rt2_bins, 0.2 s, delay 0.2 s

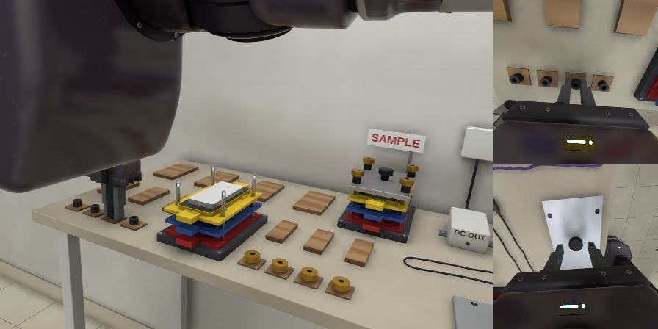R 371 -528 62, 0 0 -100, -100 -6 0, 48. L 351 207 18, 0 0 -100, 1 -100 0, 17. Base. Camera -201 -371 354, 86 43 -28, 46 -89 6

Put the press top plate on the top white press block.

0 128 129 128 128 128 128 143 128 128 128 128 128 128 255 128 128 128
